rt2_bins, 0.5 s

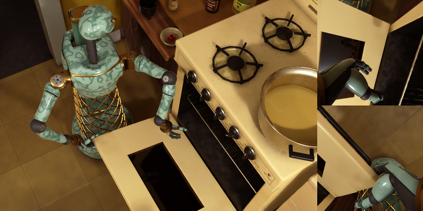R 233 -82 111, -15 97 -17, 2 -17 -98, 78, tips 13 -2 104, 18 90 103, 3 89 104. L 419 337 252, 32 86 -38, 14 36 92, 60, tips 12 -3 104, 18 -75 105, 3 -76 105. Camera 1214 -191 2097, -46 22 -86, 36 93 4

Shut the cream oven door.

0 122 160 214 152 132 129 78 128 128 128 128 121 128 128 122 128 95 80 153 118 134 145 66 128 128 128 128 128 128 128 128 128
